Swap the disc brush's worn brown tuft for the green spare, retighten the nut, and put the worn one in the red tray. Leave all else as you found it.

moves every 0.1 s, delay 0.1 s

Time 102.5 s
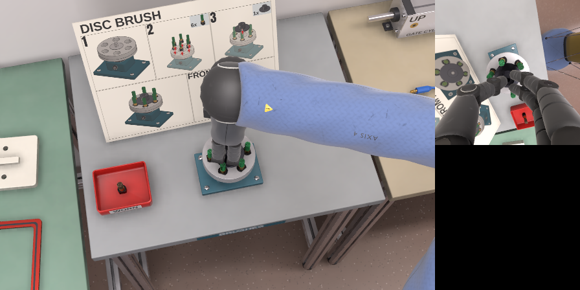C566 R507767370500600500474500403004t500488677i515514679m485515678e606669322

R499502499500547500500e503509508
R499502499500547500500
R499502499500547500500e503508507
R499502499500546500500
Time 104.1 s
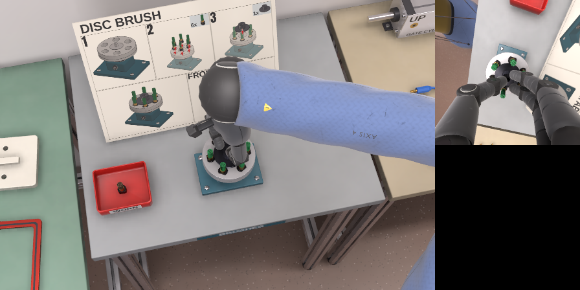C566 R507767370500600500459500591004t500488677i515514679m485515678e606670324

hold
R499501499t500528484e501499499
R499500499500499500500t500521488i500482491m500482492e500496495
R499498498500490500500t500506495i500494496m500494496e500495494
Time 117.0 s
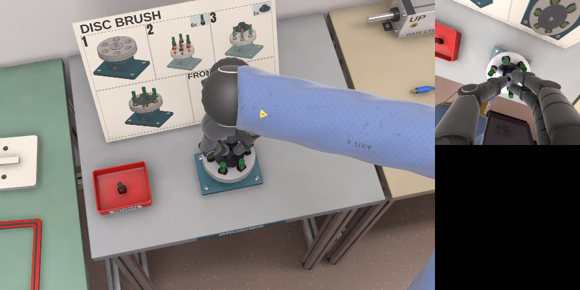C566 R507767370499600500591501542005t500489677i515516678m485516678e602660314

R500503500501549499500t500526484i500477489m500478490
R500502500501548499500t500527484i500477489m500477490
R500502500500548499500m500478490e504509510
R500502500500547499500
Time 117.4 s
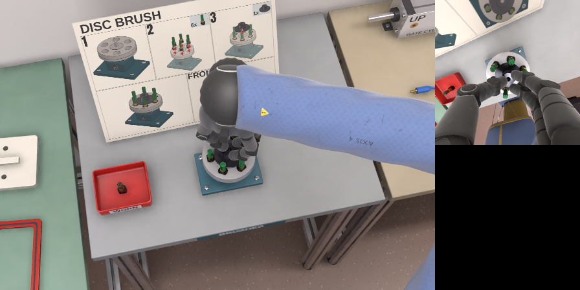C566 R507768370500600500595500470004t500488676i515516678m485515678e604664318

R500502499500547499500e504508508
R501502499500548500500
R501502499500548499500e504509508
R501502499500547499500
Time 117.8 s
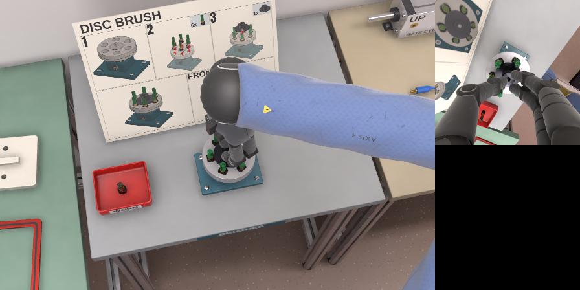C566 R507768371499600500552501414004t500488676i515516678m485515678e606667321

R500503498500547499500e503509508
R501504498500547499500
R501504498500547499500e503509509
R500504498499548500500e504509508
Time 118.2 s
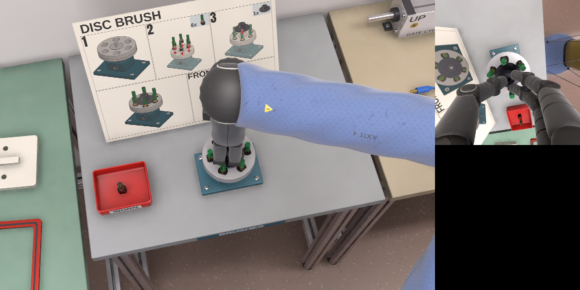C566 R507768371500600501483501401004t500488676i515515678m485515678e607670324

R500504497499548500500e503509508
R500504497499547499500e502509508
R500504497499547499500e502509508
R499504497500546500500e500499499
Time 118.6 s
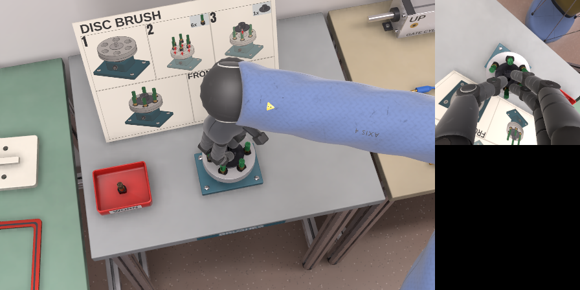C566 R507768371500600500423500437004t500488676i515515678m485515678e608673326

R499504497500544500500e499495496
R499504497499543500500e497493494
R499504497499542500500e497494494
R499504497499540500500e498495495
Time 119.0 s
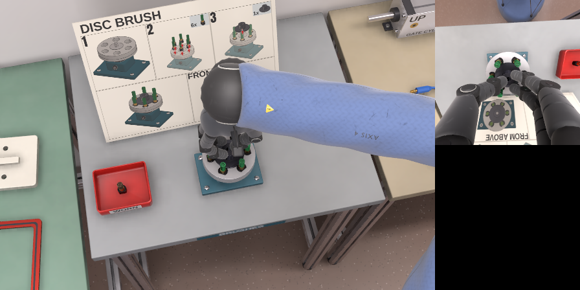C566 R507768371500600501400500498004t500488676i515515678m485515678e607670324

R499504497499536500500e500499499
R498504497500532500500e502505504
R498504498500528500500e503507506
R499504499499521500500
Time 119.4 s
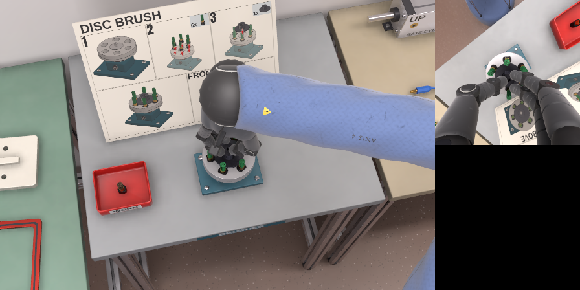C566 R507768370501600501412500547004t500488676i515514678m485516678e606668322

R499504500499511500500
hold
R500504500500502501500
hold
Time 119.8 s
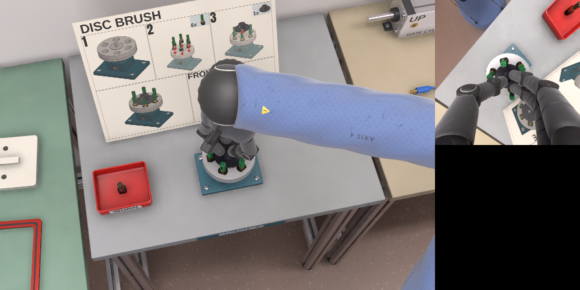C566 R507768370501600500418501558004t500489676i515513677m485517678e605669323

hold
R499503500t500523487i500483492m500478491
R499501500t500506495i500497497m500493496
R500499500t500484500i500515500m500511499
R500495500t500475501i500523501m500519500e501498497
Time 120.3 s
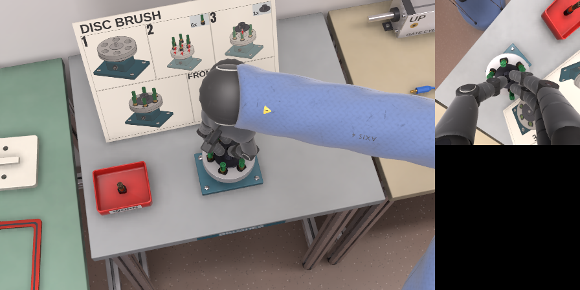C566 R507768370500600500419500558004t500488675i515513677m485517677e606669323

R500483500t500475502i500523501m500520501e495484484
R498471498t500487501i500512501e492477477
R499458494t500491501i500504500e493478476
R501450492t500498500m500501500e494480475
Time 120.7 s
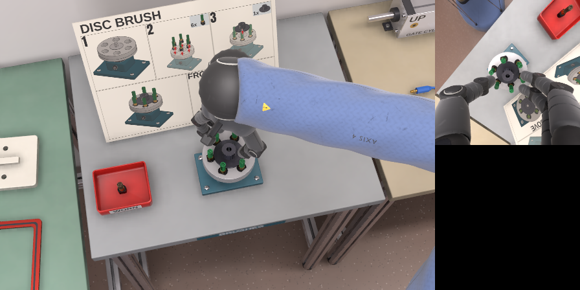C566 R507759370500600500419500559050t500463676i515536678m485536678e604663317

R502449485e497480473
R503453479t500501500e498481471
R502464480e496481470
R501476484500500499500e493482471
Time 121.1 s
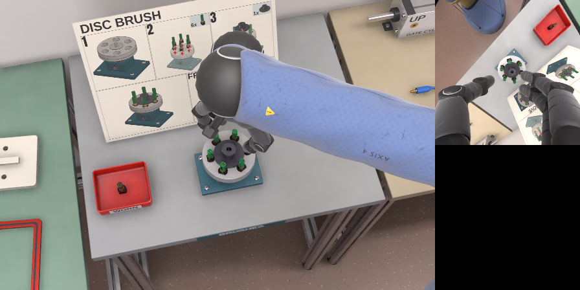C566 R509738363499600500419499559051t500462676i515536678m485536678e603654304

R500487491e495488482
hold
hold
hold
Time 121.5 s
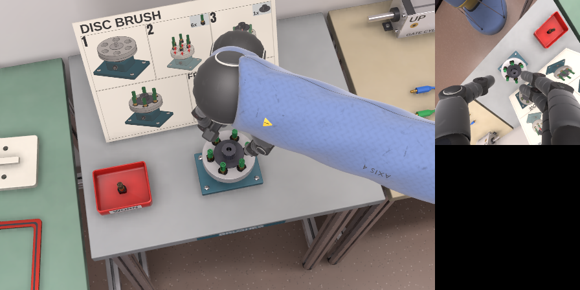C566 R509734360500600500419500559051t500463676i515536678m485536678e601648295

hold
hold
hold
hold
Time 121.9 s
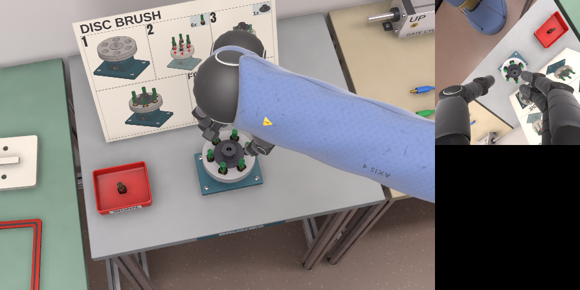C566 R509734360500600500419500559051t500463676i515536678m485536678e601648295

hold
hold
hold
hold
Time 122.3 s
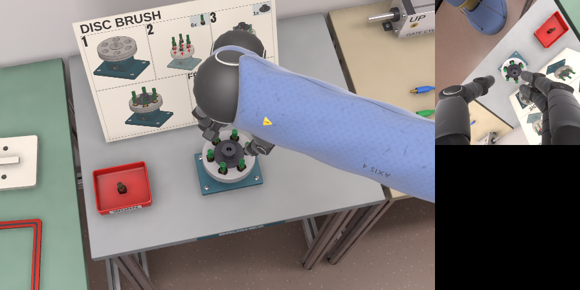C566 R509734360500600500419500559051t500463676i515536678m485536678e601648295

hold
hold
hold
hold
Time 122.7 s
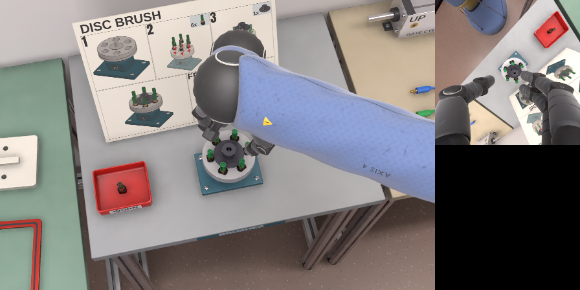C566 R509734360500600500419500559051t500463676i515536678m485536678e601648295

done
